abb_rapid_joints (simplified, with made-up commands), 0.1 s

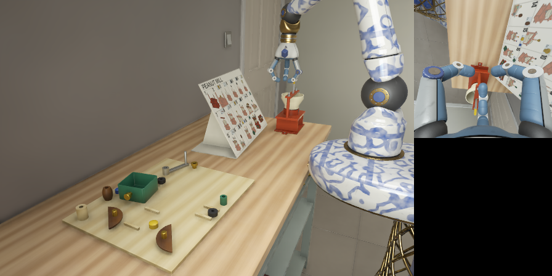R joints 11 13 -28 104 9 66 -22, 401 -227 252, 2 3 -100, 94 -35 1, 33, tips 0 -24 132, 21 12 132, -21 12 133. Torso joints 583. Base. Camera 79 968 475, 46 -81 -35, -87 -49 -2
MoveAbsJ [10.8,12.5,-28.0,103.6,9.0,65.8,-21.7], v10, fine, tool0;
g_MoveTo 33.1;
Set_thumb [0.0,-24.5,132.1];
Set_index [21.3,11.9,132.5];
Set_middle [-21.4,12.4,132.5];
Set_torso [582.6];
Set_base [0.0,0.0,0.0];

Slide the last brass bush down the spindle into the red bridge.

MoveAbsJ [5.0,9.8,-25.2,107.2,7.2,64.0,-14.3], v300, fine, tool0;
g_MoveTo 33.3;
Set_thumb [0.0,-24.6,132.1];
Set_index [21.3,11.8,131.9];
Set_middle [-21.5,12.5,132.4];
Set_base [0.0,0.1,0.0];
